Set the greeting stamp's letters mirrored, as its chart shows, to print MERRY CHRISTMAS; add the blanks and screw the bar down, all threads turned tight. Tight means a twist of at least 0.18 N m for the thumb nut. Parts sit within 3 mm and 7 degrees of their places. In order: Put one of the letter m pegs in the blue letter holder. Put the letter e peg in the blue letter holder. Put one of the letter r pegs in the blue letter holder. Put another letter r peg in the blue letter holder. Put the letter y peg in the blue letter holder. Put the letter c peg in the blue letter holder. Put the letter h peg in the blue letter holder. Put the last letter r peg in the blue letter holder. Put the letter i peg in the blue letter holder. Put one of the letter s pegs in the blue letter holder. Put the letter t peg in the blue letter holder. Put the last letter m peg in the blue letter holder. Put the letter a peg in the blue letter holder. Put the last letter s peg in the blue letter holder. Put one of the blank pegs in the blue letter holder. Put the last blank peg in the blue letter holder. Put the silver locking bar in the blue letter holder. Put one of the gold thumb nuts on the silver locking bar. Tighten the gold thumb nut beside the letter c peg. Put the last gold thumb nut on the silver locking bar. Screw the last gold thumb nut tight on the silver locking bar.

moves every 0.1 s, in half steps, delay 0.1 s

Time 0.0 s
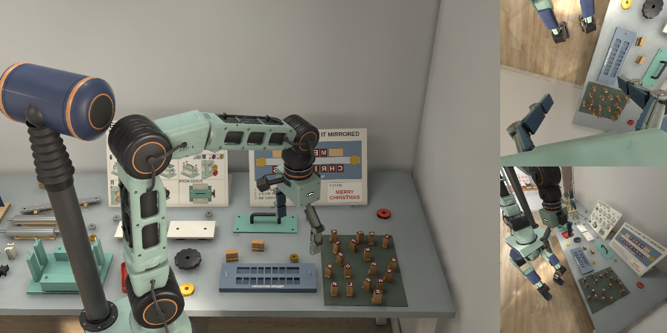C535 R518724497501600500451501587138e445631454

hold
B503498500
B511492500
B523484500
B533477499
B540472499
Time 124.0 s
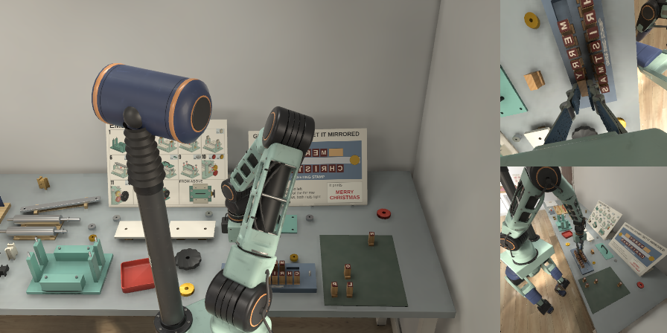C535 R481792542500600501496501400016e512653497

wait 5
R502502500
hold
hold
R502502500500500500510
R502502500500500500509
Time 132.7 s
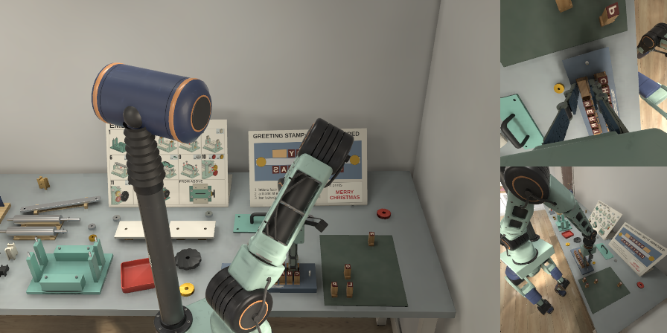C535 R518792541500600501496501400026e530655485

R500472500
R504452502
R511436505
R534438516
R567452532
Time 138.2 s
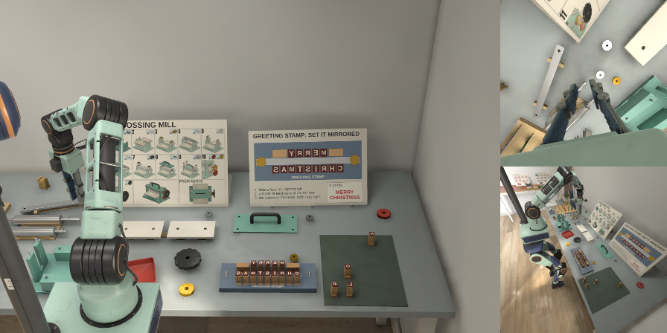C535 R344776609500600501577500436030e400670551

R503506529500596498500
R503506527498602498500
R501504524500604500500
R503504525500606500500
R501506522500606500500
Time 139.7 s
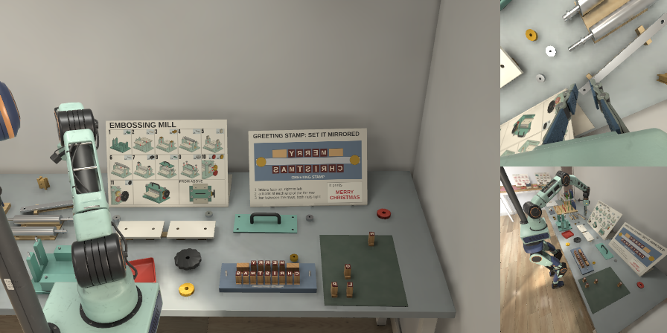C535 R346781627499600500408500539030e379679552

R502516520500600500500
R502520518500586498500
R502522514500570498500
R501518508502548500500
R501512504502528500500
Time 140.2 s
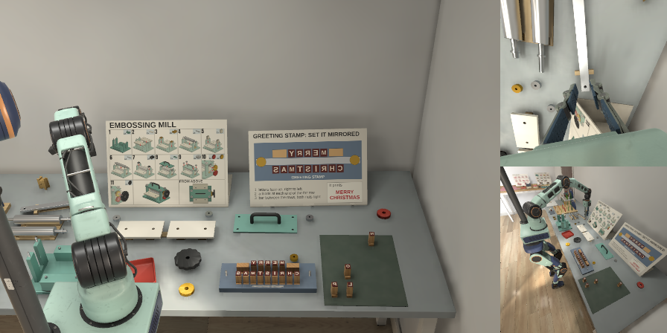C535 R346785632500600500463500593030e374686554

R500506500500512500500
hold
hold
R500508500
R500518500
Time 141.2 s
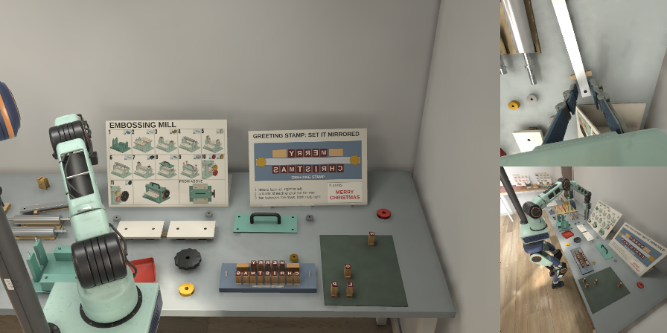C535 R346794632500600501481499598030e373690555

hold
hold
hold
R500500500500500498470
hold
R500500500
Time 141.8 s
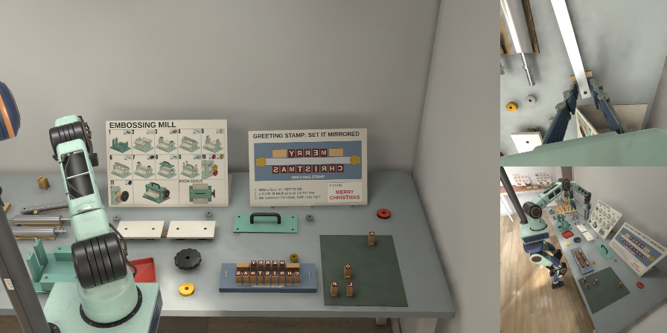C535 R346795632500600501481499598029e372691555

hold
hold
hold
R500490500
R500472500
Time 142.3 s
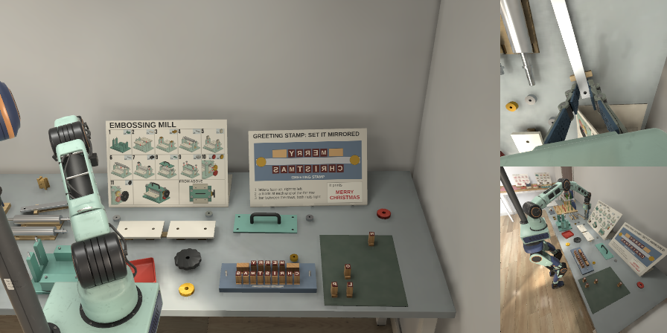C535 R346795632501600501481499598021e372691555

R500446500
R502420498500502502500
R513408492
R530408484
R550424474500502500500
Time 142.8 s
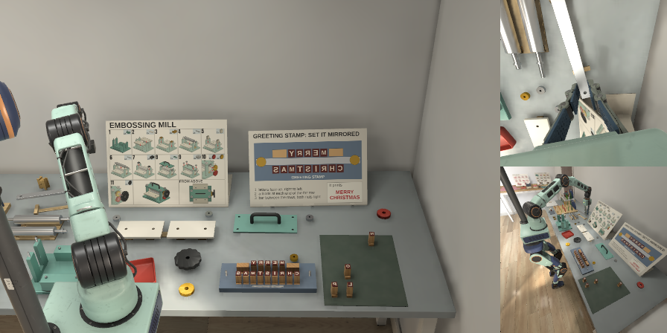C535 R347779632501600501481499598021e374681551

R569446464
R582466456498502502500
R586484452498502502500
R588496452498504500500
R588498452
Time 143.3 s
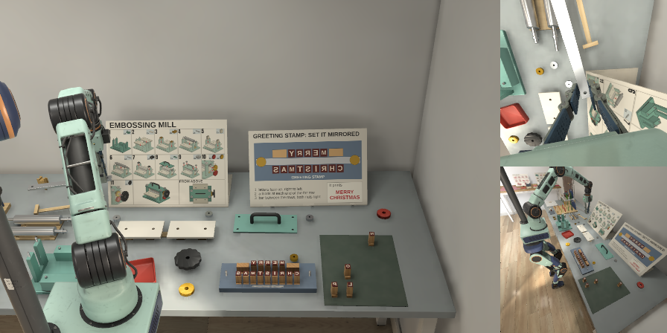C535 R366766622500600502483498599021e384662541

R591498451498502500500e546458469
R593498451498504500500e546462469
R588500452
R588500452500504500500
R589498450500504500500
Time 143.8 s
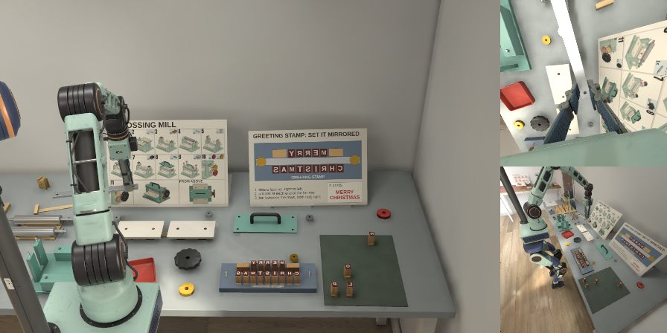C535 R388766610500600501486499599021e395651533

R589498450498504500500
R590500453498504500500
R590500453
R588498452500504500500
R591498451
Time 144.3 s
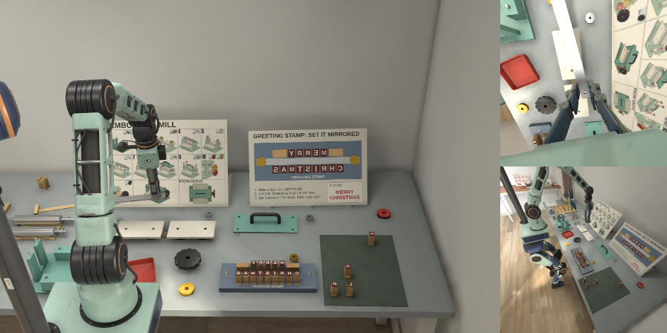C535 R415766596501600501489499599021e404645524

R588498452498504500500
R588498452498504502500
R589500450500504500500
R591500451500504500500
R588498452500504500500
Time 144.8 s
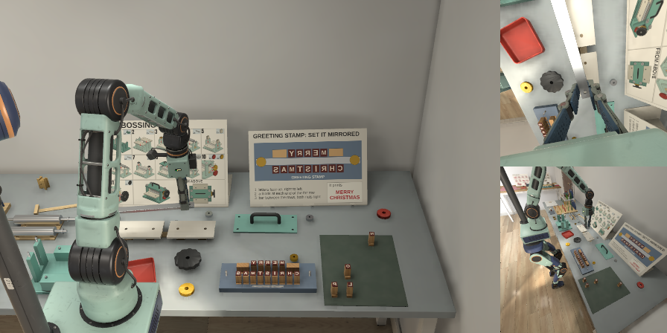C535 R439766583501600501492499600021e412642518

R590500453498504500500
R590500453500504500500
R588500452500504500500
R588500452500504500500
R588500452500504500500
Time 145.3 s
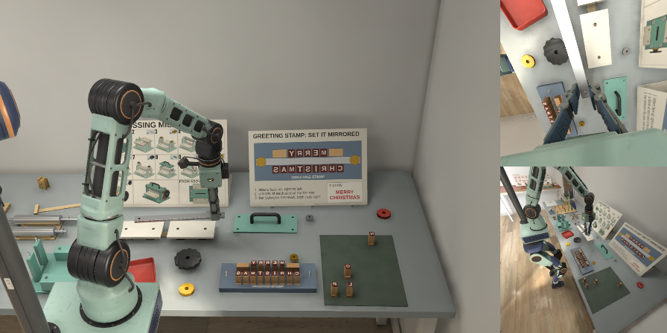C535 R463766570501600501495499600021e421641515

R588498452500504500500
R590498453
R588500452498502500500
R588500452500504500500
R590500453500504500500
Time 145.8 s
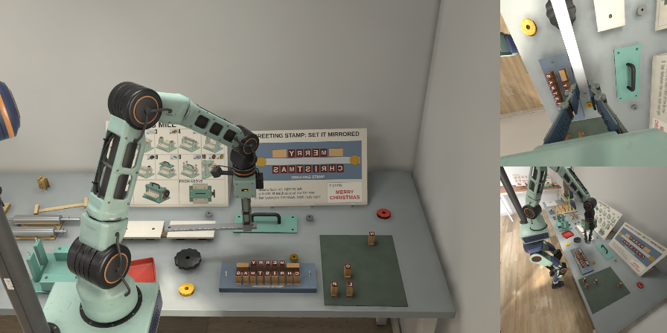C535 R488766557501600500498500600021e431644514

R588500452
R588502452500502498500
R589504450500504498500
R584516454e558528491
R582534458500502500500
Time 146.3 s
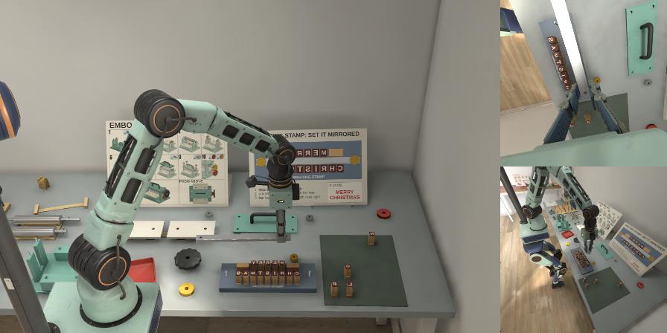C535 R512766544501600500501500600021e444649513

R567554464
R541566477
R522562489
R508546497
R502524500500502500500
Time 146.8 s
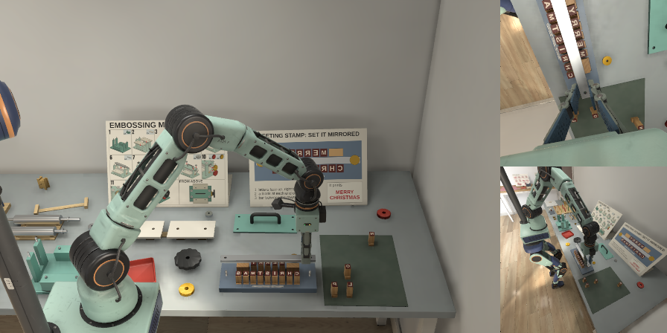C535 R527780536501600500502500600021e458660513

R498508500
hold
hold
R500504504
R497510508
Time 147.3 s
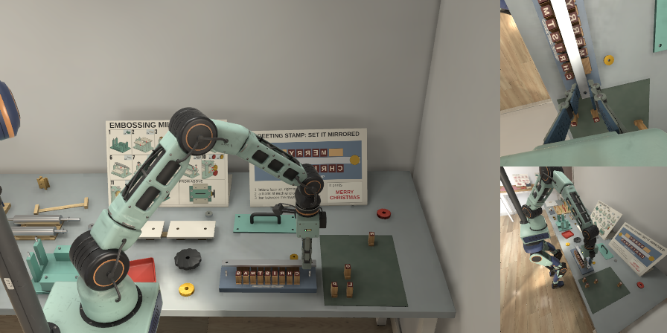C535 R527784536501600500503500600021e460661514

R497508508
hold
R500498500
hold
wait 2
R497498490
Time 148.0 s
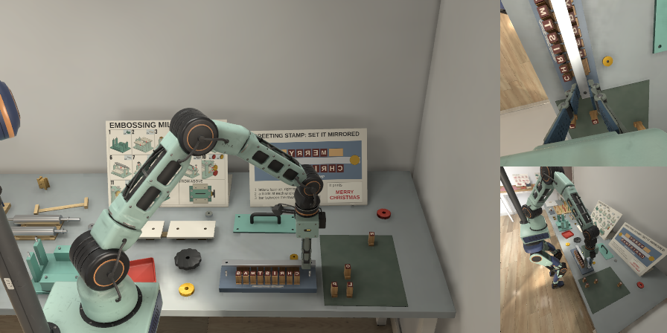C535 R527785537501600500503500600021e460662515

R494498481
R496498485
R499498496500500502500
hold
hold
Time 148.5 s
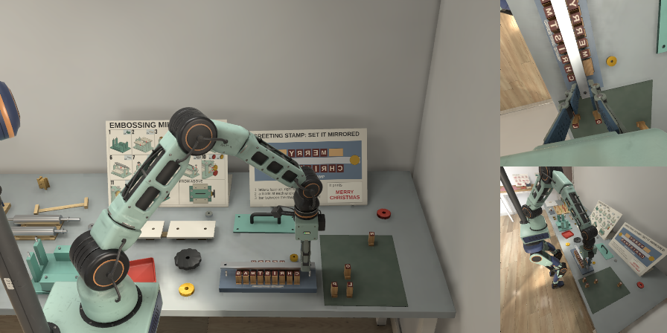C535 R526785535501600500503500600021e460661514

hold
R498500500
R498502500
R500506500
R500510500
R500510500
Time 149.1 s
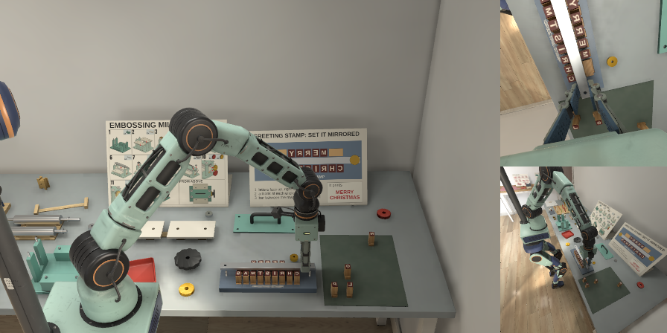C535 R526786535501600500503500600021e460661514

R500508500
hold
hold
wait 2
R500504500
R500510500
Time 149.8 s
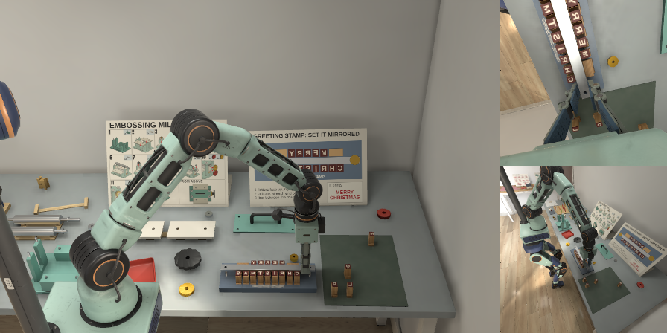C535 R526787535501600500503500600021e461662514

R500512500
R498510500
R498508500
hold
hold
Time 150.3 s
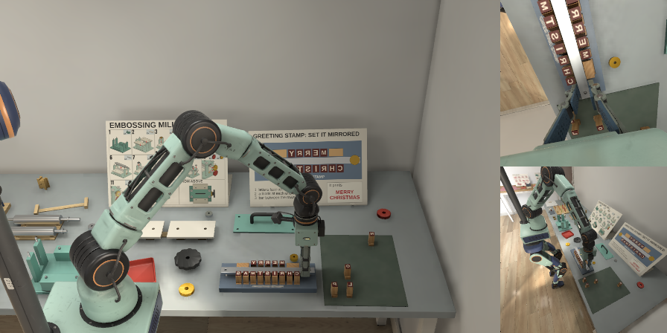C535 R526790535501600500503500600021e462663515

hold
R500500500
R500506500
R500510500
R500512500
R500510500
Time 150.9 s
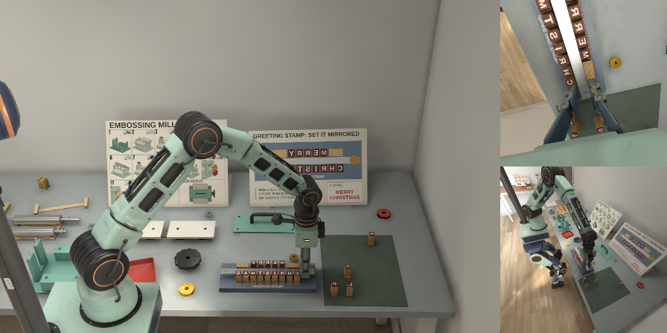C535 R526792535501600500503500600021e462664515

R500510500
R500508500
R498506500
hold
hold
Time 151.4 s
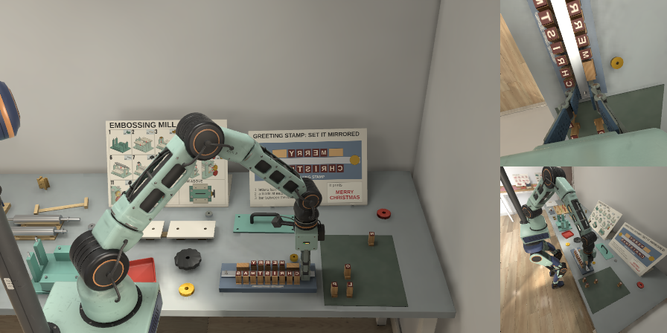C535 R526794535501600500503500600021e463665515

R500500500
R500502500500500500512
hold
hold
hold
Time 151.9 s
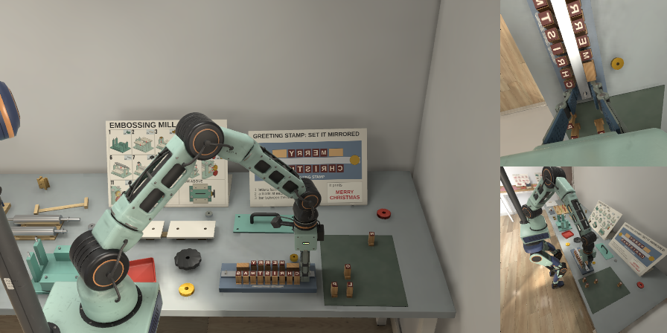C535 R526794535501600500503500600033e463665516

R500494500
R500480500
R500462500
R500448502500496500500
R499448508500486500500
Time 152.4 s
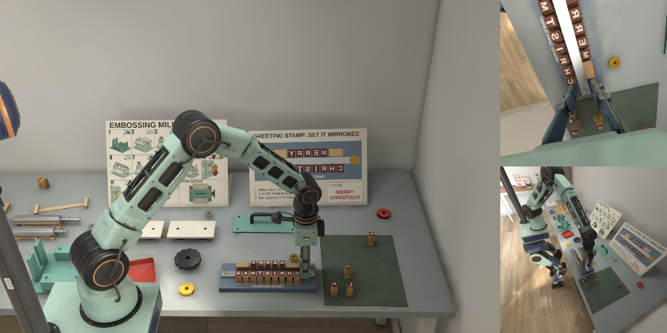C535 R526788535501600500503500600033e461663515

R493462523500466502500
R489480539500444502500
R486492547500422500500
R486496549500408500500
R486500547500402500500
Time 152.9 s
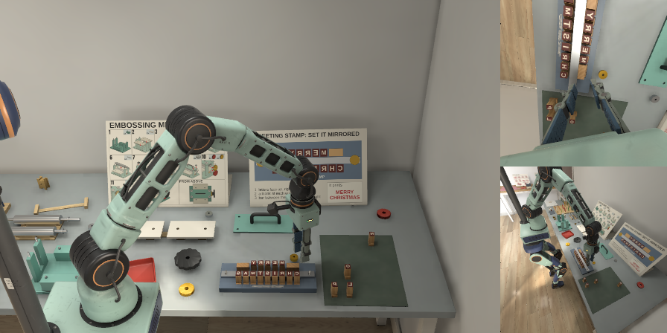C535 R524781543501600500455500589033e458660513

R486508545500402500500
R487516541500406500500
R490524535500416500500
R493530527500432500500
R494530517500450500500
